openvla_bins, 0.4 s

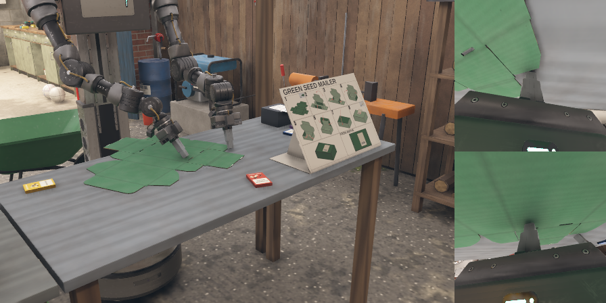R -157 10 1606, 55 82 13, 29 -34 90, 0. L 12 -24 1694, 17 99 3, 90 -16 39, 0. Base. Camera 574, -2 -94 -34

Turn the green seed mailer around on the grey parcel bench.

128 128 128 128 128 128 3 86 114 169 132 136 131 3 128 128 128
